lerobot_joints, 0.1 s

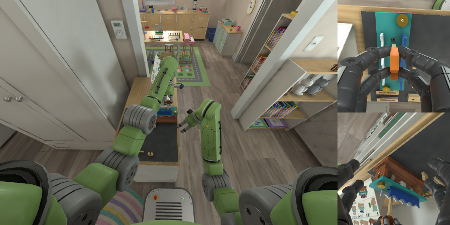R joints -7 -13 47 100 135 144 0, 506 -109 163, 34 24 -91, -71 70 -8, 100, tips 18 -58 147, 18 58 147, -18 58 147, -18 -58 147. L joints -18 43 48 16 51 -136 71, 645 7 204, -1 1 -100, -100 -3 1, 5, tips 18 11 145, 18 -10 146, -18 -10 146, -18 12 145. Torso joints 727. Base. Camera 121 -11 748, 62 2 -78, 2 -100 -1
{"right_j1.pos": -6.5, "right_j2.pos": -13.2, "right_j3.pos": 46.9, "right_j4.pos": 100.1, "right_j5.pos": 135.1, "right_j6.pos": 144.0, "right_j7.pos": -0.3, "right_grip.pos": 79, "right_thumb_x.pos": 17.9, "right_thumb_y.pos": -57.7, "right_thumb_z.pos": 146.7, "right_index_x.pos": 18.4, "right_index_y.pos": 57.9, "right_index_z.pos": 147.0, "right_middle_x.pos": -18.4, "right_middle_y.pos": 58.3, "right_middle_z.pos": 147.0, "right_ring_x.pos": -18.4, "right_ring_y.pos": -58.0, "right_ring_z.pos": 147.0, "left_j1.pos": -18.3, "left_j2.pos": 42.7, "left_j3.pos": 47.8, "left_j4.pos": 16.3, "left_j5.pos": 50.6, "left_j6.pos": -135.7, "left_j7.pos": 70.5, "left_grip.pos": 4, "left_thumb_x.pos": 18.4, "left_thumb_y.pos": 11.2, "left_thumb_z.pos": 145.4, "left_index_x.pos": 18.4, "left_index_y.pos": -9.9, "left_index_z.pos": 145.5, "left_middle_x.pos": -18.4, "left_middle_y.pos": -9.5, "left_middle_z.pos": 145.6, "left_ring_x.pos": -18.4, "left_ring_y.pos": 11.6, "left_ring_z.pos": 145.4, "t1.pos": 727.2, "forward.pos": 0.0, "left.pos": 0.0, "turn_left.pos": 0.0}

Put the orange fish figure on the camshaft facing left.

{"right_j1.pos": -6.6, "right_j2.pos": -13.5, "right_j3.pos": 47.5, "right_j4.pos": 99.8, "right_j5.pos": 135.1, "right_j6.pos": 144.0, "right_j7.pos": -0.3, "right_grip.pos": 80, "right_thumb_x.pos": 17.9, "right_thumb_y.pos": -57.3, "right_thumb_z.pos": 146.6, "right_index_x.pos": 18.4, "right_index_y.pos": 58.6, "right_index_z.pos": 146.9, "right_middle_x.pos": -18.4, "right_middle_y.pos": 58.4, "right_middle_z.pos": 146.9, "right_ring_x.pos": -18.4, "right_ring_y.pos": -58.3, "right_ring_z.pos": 146.9, "left_j1.pos": -19.0, "left_j2.pos": 42.6, "left_j3.pos": 46.4, "left_j4.pos": 17.5, "left_j5.pos": 50.0, "left_j6.pos": -134.5, "left_j7.pos": 70.4, "left_grip.pos": 0, "left_thumb_x.pos": 18.4, "left_thumb_y.pos": -16.6, "left_thumb_z.pos": 128.3, "left_index_x.pos": 18.4, "left_index_y.pos": 29.5, "left_index_z.pos": 117.9, "left_middle_x.pos": -18.4, "left_middle_y.pos": 28.9, "left_middle_z.pos": 118.2, "left_ring_x.pos": -18.4, "left_ring_y.pos": -27.2, "left_ring_z.pos": 119.5, "t1.pos": 726.3, "forward.pos": -0.2, "left.pos": 0.1, "turn_left.pos": 0.0}
